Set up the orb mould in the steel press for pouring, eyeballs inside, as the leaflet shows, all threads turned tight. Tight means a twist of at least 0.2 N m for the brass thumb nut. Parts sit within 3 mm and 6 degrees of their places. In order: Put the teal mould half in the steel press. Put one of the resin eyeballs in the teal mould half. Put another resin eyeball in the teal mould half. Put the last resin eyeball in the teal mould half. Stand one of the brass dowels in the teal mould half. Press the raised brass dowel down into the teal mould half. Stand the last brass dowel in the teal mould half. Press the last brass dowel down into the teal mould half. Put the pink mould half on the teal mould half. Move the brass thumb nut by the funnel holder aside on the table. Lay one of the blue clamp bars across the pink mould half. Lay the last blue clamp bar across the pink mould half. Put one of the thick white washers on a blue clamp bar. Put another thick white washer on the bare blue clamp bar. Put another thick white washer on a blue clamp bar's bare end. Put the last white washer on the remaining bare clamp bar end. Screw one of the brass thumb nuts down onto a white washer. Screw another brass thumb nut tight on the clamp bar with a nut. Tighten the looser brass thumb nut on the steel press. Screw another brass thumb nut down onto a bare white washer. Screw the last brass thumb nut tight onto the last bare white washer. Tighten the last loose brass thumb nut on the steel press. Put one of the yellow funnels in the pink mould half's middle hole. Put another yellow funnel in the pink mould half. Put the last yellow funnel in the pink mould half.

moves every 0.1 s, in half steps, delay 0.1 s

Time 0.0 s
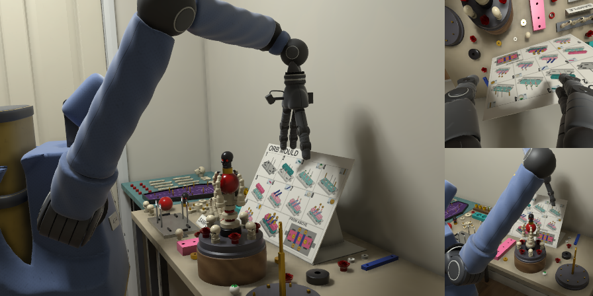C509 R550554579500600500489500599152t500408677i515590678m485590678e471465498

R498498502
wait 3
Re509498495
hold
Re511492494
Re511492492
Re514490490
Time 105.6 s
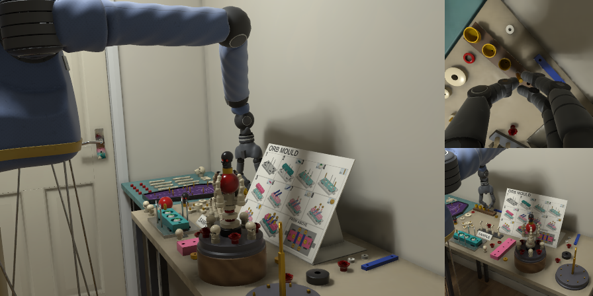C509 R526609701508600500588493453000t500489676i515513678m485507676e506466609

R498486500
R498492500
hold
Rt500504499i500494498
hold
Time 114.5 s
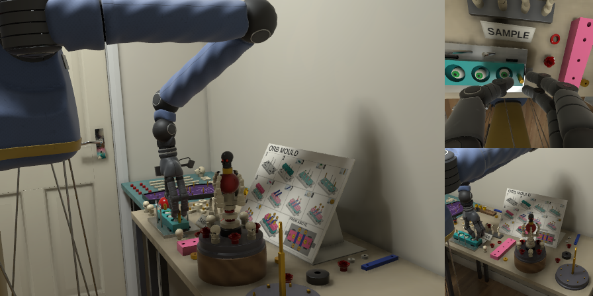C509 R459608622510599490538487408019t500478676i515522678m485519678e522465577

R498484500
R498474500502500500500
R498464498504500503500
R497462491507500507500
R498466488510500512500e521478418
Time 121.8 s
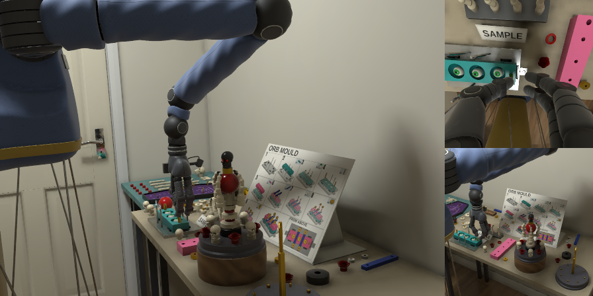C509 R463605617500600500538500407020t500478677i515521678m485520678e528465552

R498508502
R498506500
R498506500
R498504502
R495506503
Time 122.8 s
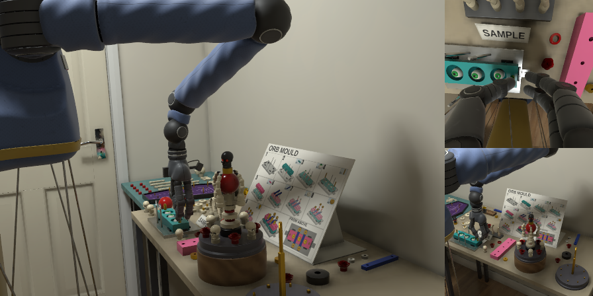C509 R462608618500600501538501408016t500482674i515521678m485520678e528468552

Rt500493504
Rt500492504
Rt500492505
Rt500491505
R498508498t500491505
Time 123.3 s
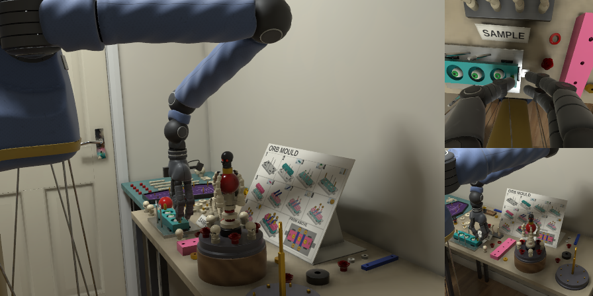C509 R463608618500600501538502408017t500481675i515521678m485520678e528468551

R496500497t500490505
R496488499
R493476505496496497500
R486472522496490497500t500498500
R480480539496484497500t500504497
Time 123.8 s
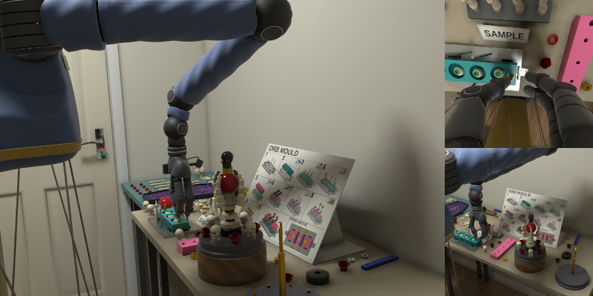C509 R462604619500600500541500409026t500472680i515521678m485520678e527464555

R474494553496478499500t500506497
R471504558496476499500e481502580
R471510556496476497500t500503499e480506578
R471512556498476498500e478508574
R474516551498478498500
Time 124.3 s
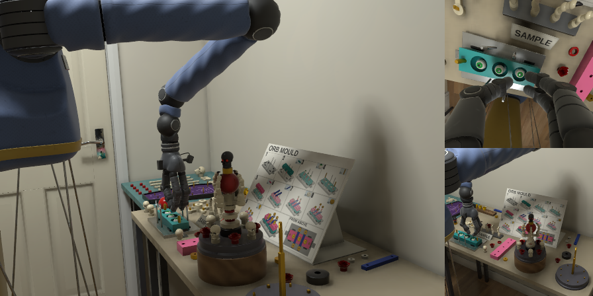C509 R456605632502600497557496418021t500477677i515521678m485520678e524464572

R477516543498482498500
R484524526498488498500
R494526511500492498500
R498522502
R498514500
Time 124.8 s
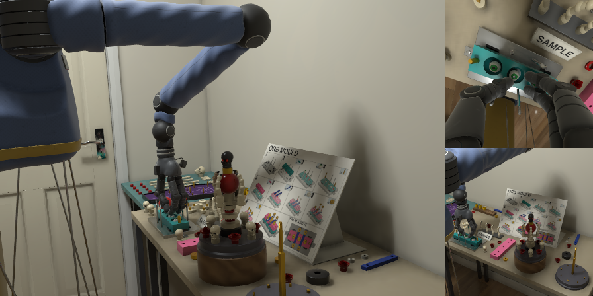C509 R452611640504600496567494426020t500478677i515521678m485520678e519468585

R498506500
R500502500
R502502500
R502500498
R502500498
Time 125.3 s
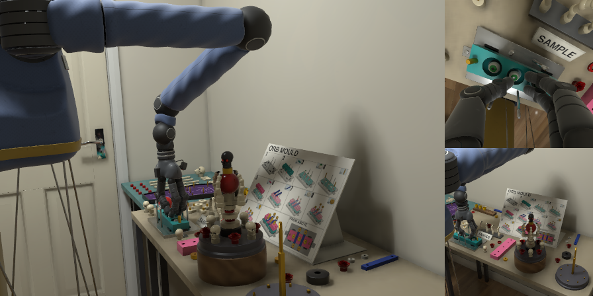C509 R453612640503600496567495426020t500478677i515521678m485520678e519470584

R502502498
R502502498
R502500498
hold
hold
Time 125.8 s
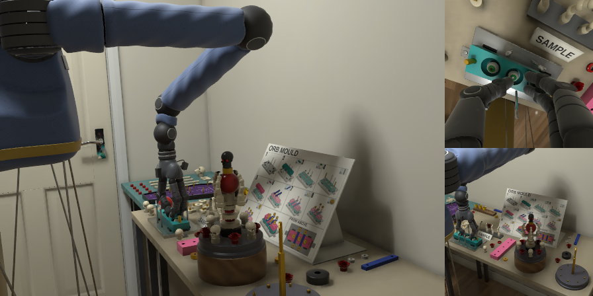C509 R453612639503600497567495426020t500478677i515521678m485520678e520470583

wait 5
R502502500
hold
R502500498
hold
hold
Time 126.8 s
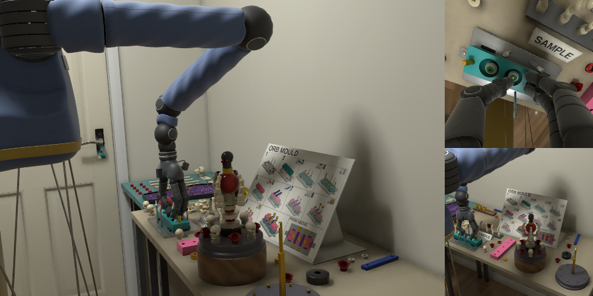C509 R454612639504600496567495426020t500478677i515521678m485520678e520470583

hold
hold
hold
R498500502
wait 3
R498492502
R498484502
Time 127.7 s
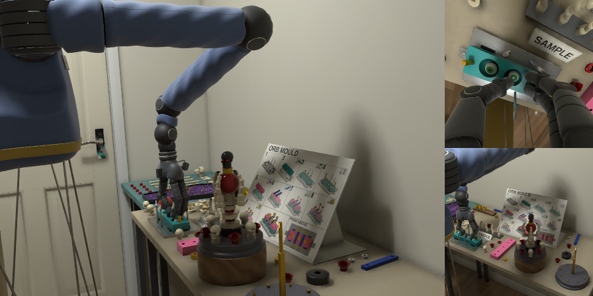C509 R454613639504600496567495426020t500478677i515521678m485520678e520470583

R498474502
R496468501500500502500
R491470507501500506500
R488480512503500509500
R485498516502500510500
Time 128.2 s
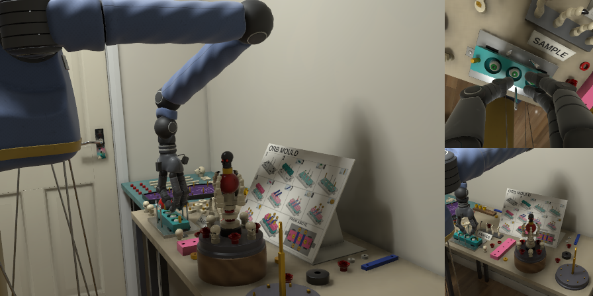C509 R453607639502600497567496426020t500478677i515521678m485520678e520465581

R485518516502500510500
R488528510501500508500
R493528503
R498518502
R498510500
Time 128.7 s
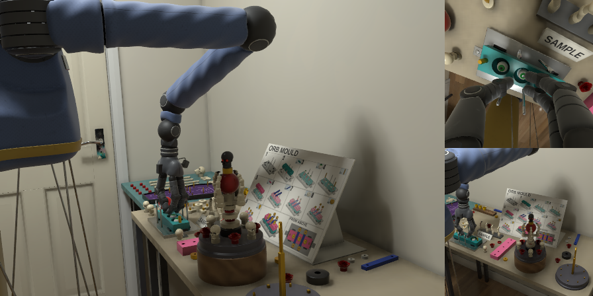C509 R451611642495600498567502426020t500478677i515521678m485520678e521471579

R496504501e503502496
R494502501e500502500
R493500503
R493498503
R493498503
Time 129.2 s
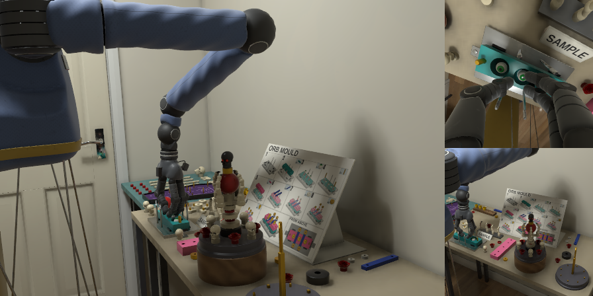C509 R451613642495600498567502426020t500478677i515520678m485520678e521472579

hold
R496498501
hold
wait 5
R498492502
R498486502
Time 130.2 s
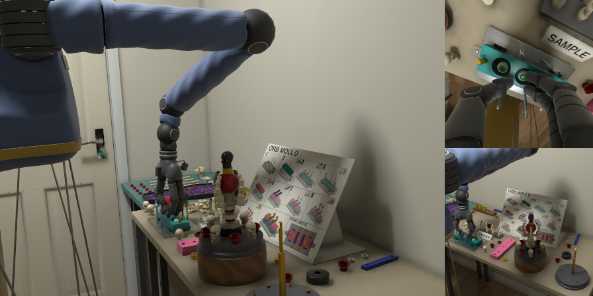C509 R450612643495600498567502426020t500478677i515520678m485520678e521472580

R498476500
R496468501
R491468509
R485476520
R475490531
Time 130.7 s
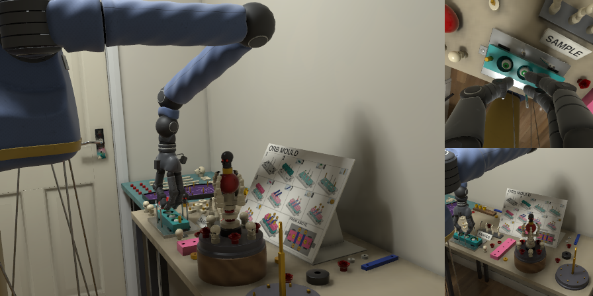C509 R449606643495600498567502426020t500478677i515520678m485520678e521468580

R470500538e484508540
R473512532e487514534
R480518523e490520523
R488524510e496520510
R495524503
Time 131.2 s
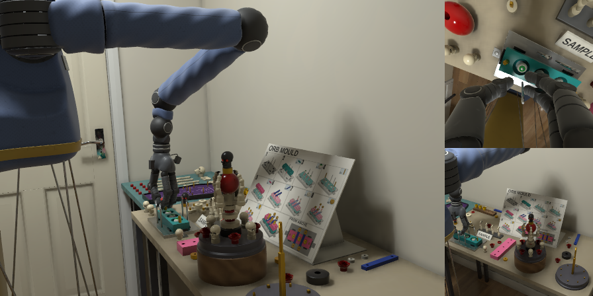C509 R443608651495600498567502426020t500478677i515520678m485520678e517470589

R498520502
R496514501
R497504504
hold
R497498506
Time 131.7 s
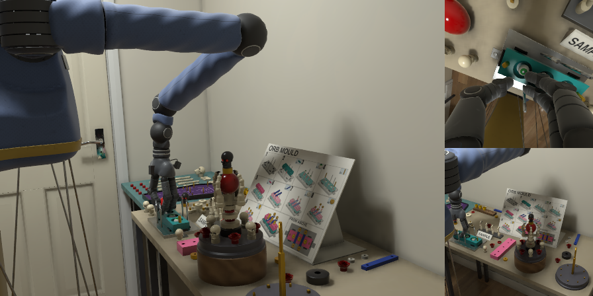C509 R443612651495600498567502426020t500478677i515520678m485520678e516473591

R497498506
R497498506
R497498506
hold
hold
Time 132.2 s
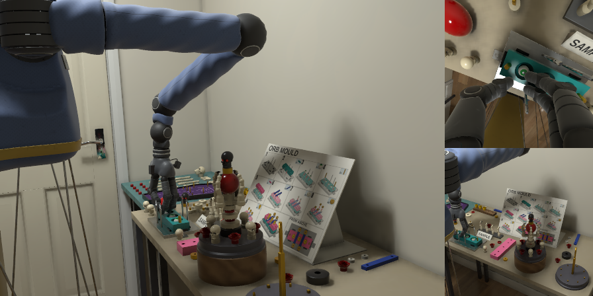C509 R443612653495600498567502426020t500478677i515520678m485520678e516473591

hold
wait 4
R498486500
R498472500500502500500
R501464494500504500500
R504462484500508498500
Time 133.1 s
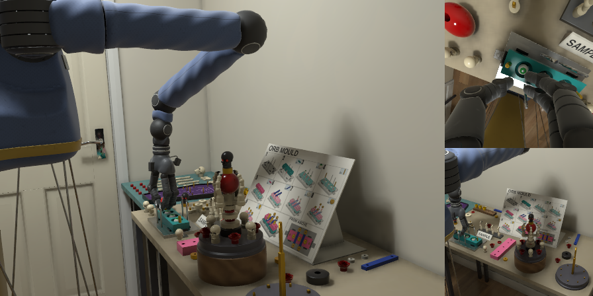C509 R443609652495600498567502426020t500478677i515520678m485520678e516472591

R514456464500516498500
R524448449501522496500
R527442441501524496500
R525442445499524496500e519446440
R522454451499522496500
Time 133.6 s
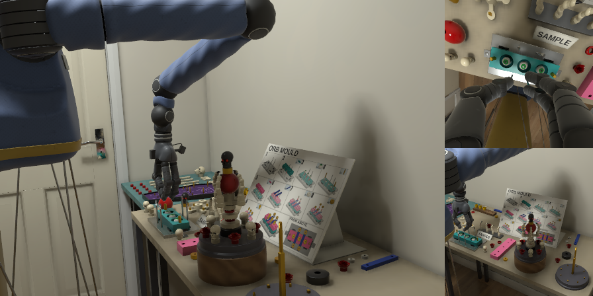C509 R449594639498600500551502414020t500478677i515520678m485520678e522459576

R519474458498518498500
R514502464498514498500
R513518472498512498500
R507524483498510498500
R501520494498508498500
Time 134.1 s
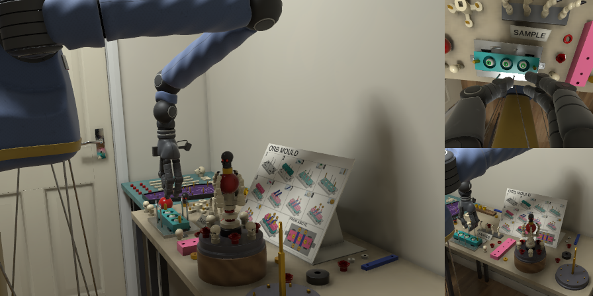C509 R454594631500600500540500408020t500478677i515520678m485520678e524458568

R496512499
hold
hold
hold
hold
hold
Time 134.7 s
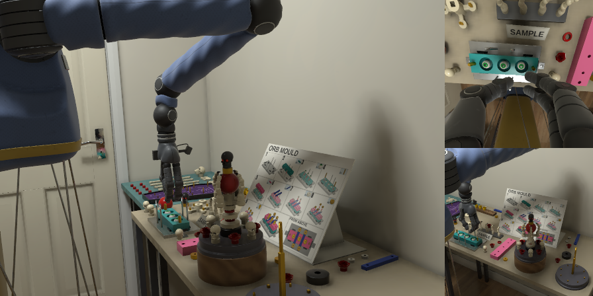C509 R454596630500600500538500407020t500478677i515520678m485520678e524460568

hold
R498494502500510500500
R498490502500522500500
R500494500498532500500
R502504500498542500500
R502518502498562500500e505526495
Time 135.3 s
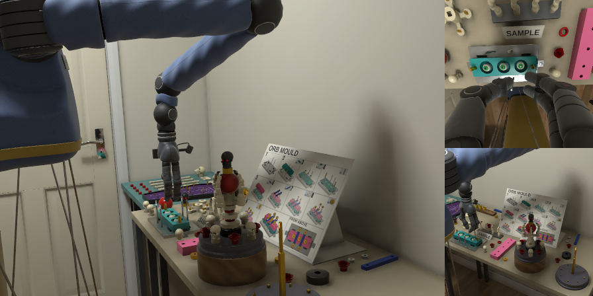C509 R454595630500600499525499403020t500478677i515520678m485520678e525461568

R504528503496582499500e503536494
R504534503496594501500
R506536503496600501500
R504536501496600501500e504552476
R502534500496594501500e504544476
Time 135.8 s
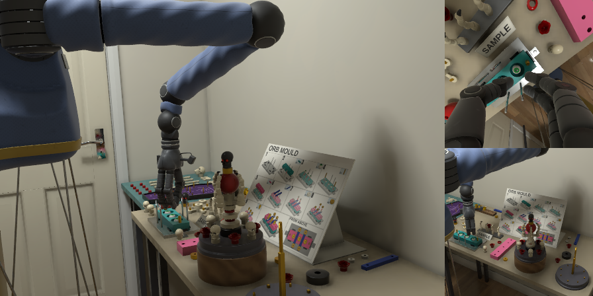C509 R456604630498600497445496417020t500478677i515520678m485520678e526473564

R500534502498566500500
R498530502500534500500
R498522502500514500500
R498514502
R496506501
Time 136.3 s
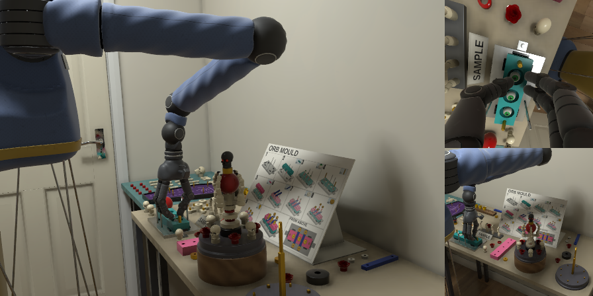C509 R456612630496600498415495447019t500479677i515520678m485520678e526481561

Rt500499500
R494500499t500498500
R494500497
R494500497
hold
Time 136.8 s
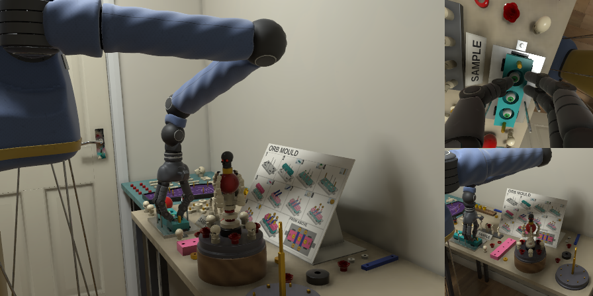C509 R456612630496600498415495447020t500478676i515520678m485520678e526481561

hold
R498498500
hold
Rt500500501
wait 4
R496498499
hold
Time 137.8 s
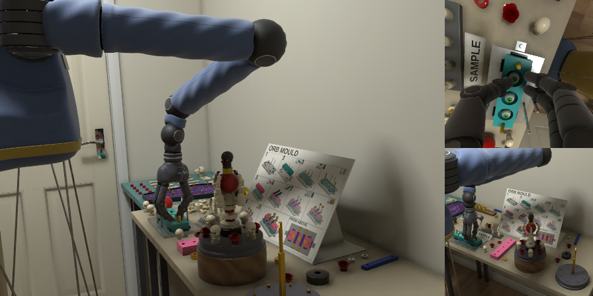C509 R455612629496600497416495447020t500478677i515520678m485520678e526481561

hold
Rt500500499
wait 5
R496490501
R496480501500498500500
R498464502500486500500
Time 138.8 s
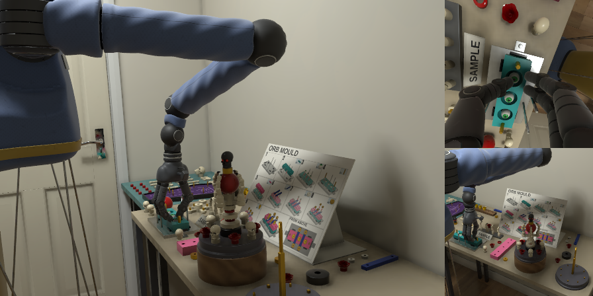C509 R455612629496600497416495447020t500478676i515520678m485520678e526481561

R497452504500472500500
R494444515500450500500
R492444527500430500500e492436541
R488454537498428500500e490448551
R490470541500434500500e487466547
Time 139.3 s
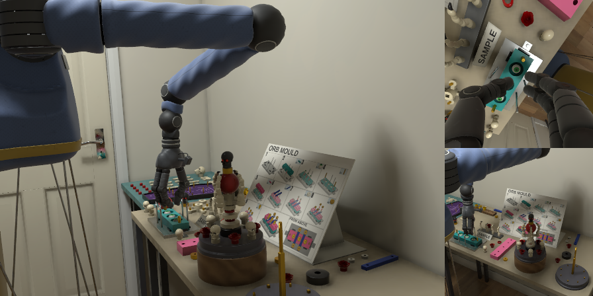C509 R454600632497600496439495421020t500478676i515520678m485520678e525469566

R491502535500438500500e487490543
R492528527500438500500
R493546519500432498500
R494554511502430500500
R495550505502450500500
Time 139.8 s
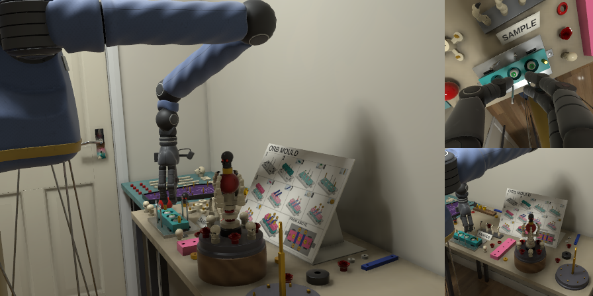C509 R453602640500600494495494400020t500478676i515520678m485520678e521467579

R496540501500472500500e499520508
R498526502500488498500
R498516502
R496508499
R498500498
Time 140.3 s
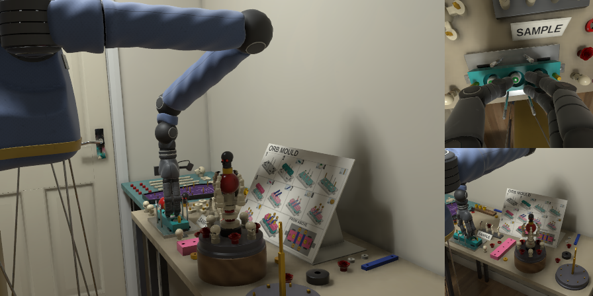C509 R453612641501600494521494402020t500478676i515520678m485520678e520472583

R499500496500500500500t500500501
R499500496
R499500496
R499500496
hold
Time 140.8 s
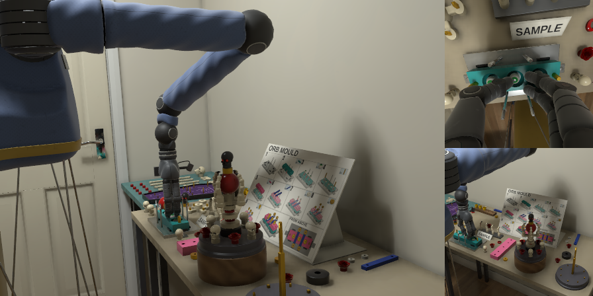C509 R453612640501600495521495402020t500478677i515520678m485520678e520473582

hold
R498498500
hold
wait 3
Rt500499500
hold
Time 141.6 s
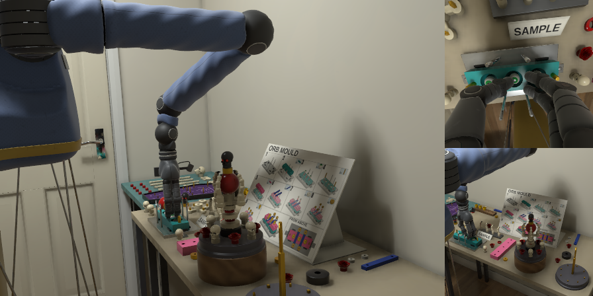C509 R453613639501600495521495402020t500478677i515520678m485520678e520473582

R498496502
R498490502
R498482502
R498472502500496500500
R495466505500488500500
R489470519500476500500
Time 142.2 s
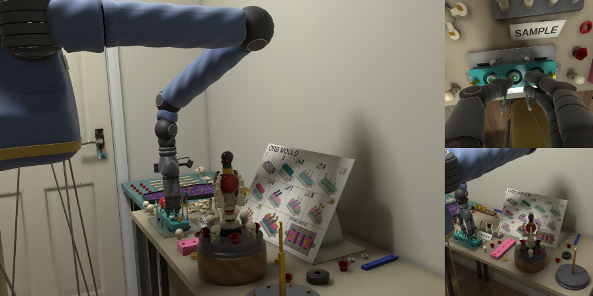C509 R453608639501600495523495403020t500478677i515520678m485520678e520470582

R483482534500462500500
R479494545500452500500
R478504547500452500500e475492555
R480512539500456500500
R486518526500466500500
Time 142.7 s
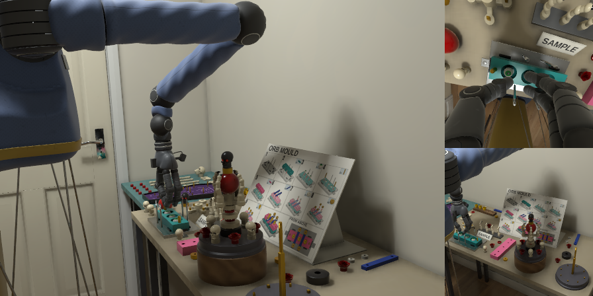C509 R449606649503600495557495418020t500477677i515520678m485520678e516465592

R494524513500480500500
R497524504
R498518502502498500500
R498510500
R498504500
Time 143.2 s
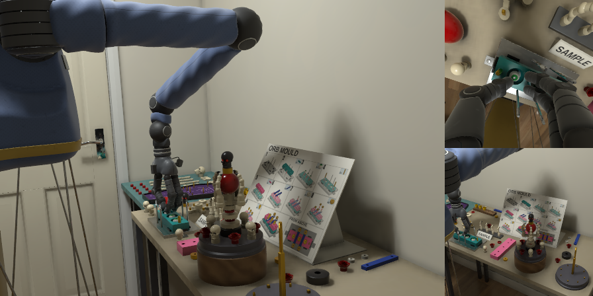C509 R448612651503600496567495426020t500477677i515520678m485520678e514469596

R500500500
hold
R502500498t500501500
R502500498
hold
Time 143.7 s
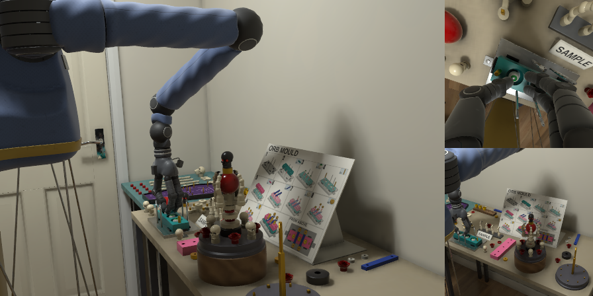C509 R448612651503600496567495426020t500478677i515520678m485520678e514469596

R500498500
hold
hold
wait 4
R498486502
R498472500500504500500
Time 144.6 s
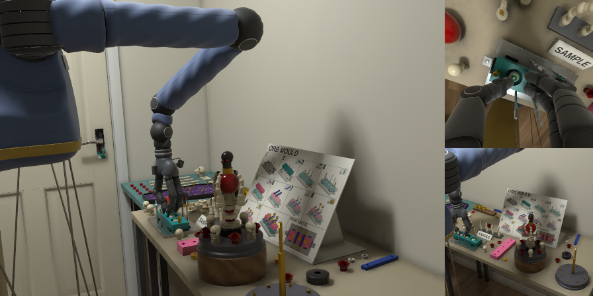C509 R449612651503600496567495426019t500479677i515520678m485520678e514468595

R501454496500516500500
R506444489500528500500
R516444472500540500500
R523454459500546500500
R515474468500532500500
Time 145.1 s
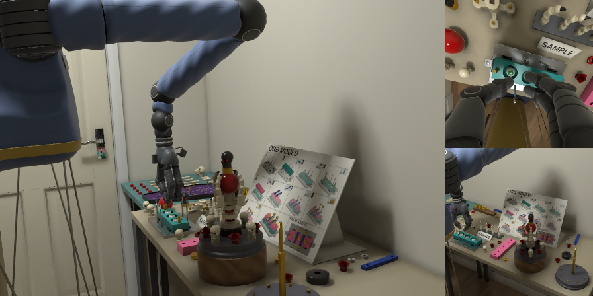C509 R451601648503600496552495415019t500479677i515520678m485520678e517462589

R506490489
Rt500499500
hold
Ri500501500m500501500
Rt500485504i500515504m500515504
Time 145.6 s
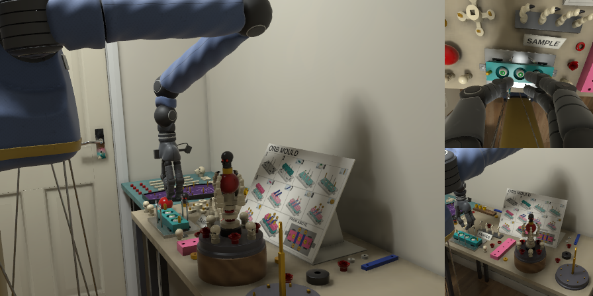C509 R453598644502600496540496408020t500478677i515520678m485520678e520460583

Rt500453504i500546503m500547503
Rt500427494i500577493m500577493
Rt500424481i500579482m500579482
Rt500445477i500552483m500551483
Rt500470482i500531483m500530483
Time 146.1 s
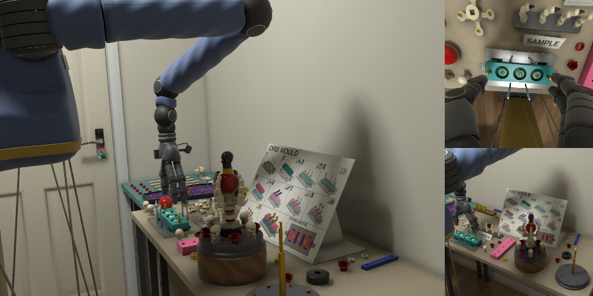C509 R453598644502600496540496408152t500412675i515588677m485588677e520460583

hold
hold
Rt500496496
hold
R499496496500504500500t500503502i500499501m500499501
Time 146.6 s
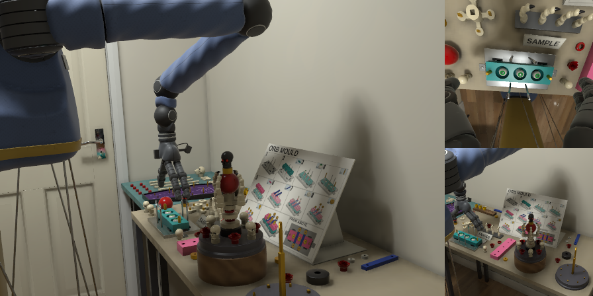C509 R453598644502600496540496408152t500382657i515618660m485617661e520460583

R504492488500510500500t500509507i500494504m500494504e507492481
R517488470500524500500t500502502i500498502m500498502
R531488446500542500500t500510506i500491506m500491506
R540492425502558502500t500497498i500500499m500501499
R550498413502568500500
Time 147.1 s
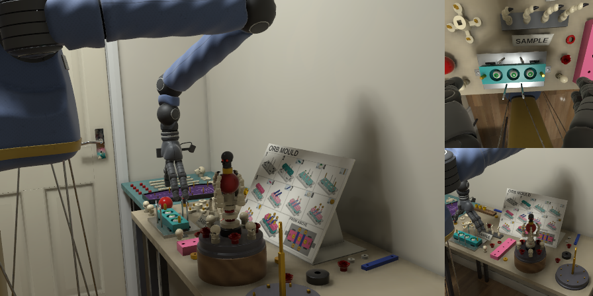C509 R457596637501600496523496403152t500387661i515615663m485614664e523459574

R553502407500574500500e526508368
R553506407500576500500e519508367
R553510407500576498500e514512360
R551512409500574498500e505518361
R553516409500574498500e499516360
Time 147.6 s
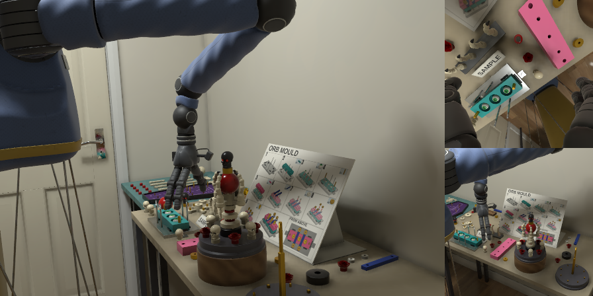C509 R471597613499600499457498410152t500384660i515614662m485615662e529461539

R552520411500572498500e493518365
R545522422500564498500e488518383
R532530438500554500500e488524407
R522524461500540498500e490522436
R511522479498524498500e495520469
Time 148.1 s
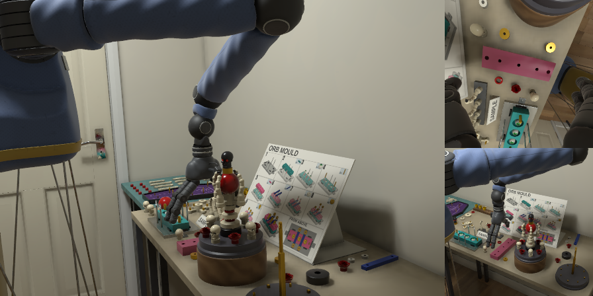C509 R485604590499600500411500455152t500384660i515614662m485615662e527467505

R503516492498512498500
R498506500
hold
hold
hold
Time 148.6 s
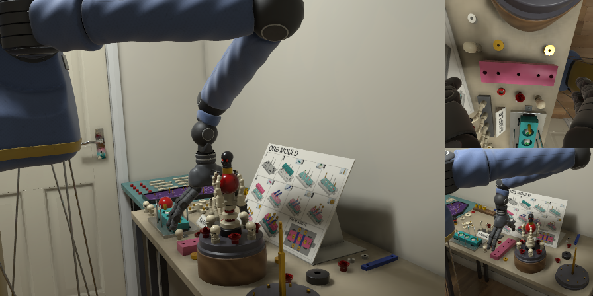C509 R486607588500600500407500463152t500384660i515614662m485615662e527469504

hold
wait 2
R500506500
R500514500
R500530498
R500540500
